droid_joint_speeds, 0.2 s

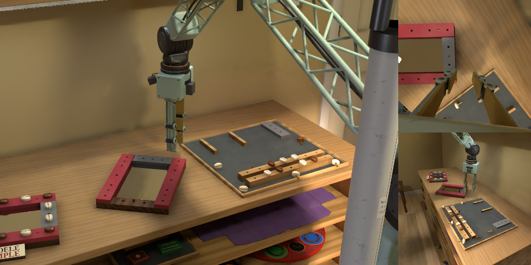R joints 0 59 73 1 48 -44, 991 4 859, 0 1 -100, 69 -73 -1, 52. Torso joints 159. Camera -496 745 1681, 79 -44 -43, -48 -88 1

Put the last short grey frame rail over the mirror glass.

[0.24, 0.02, -0.05, 0.01, 0.02, 0.16, 0.70, 0.000]
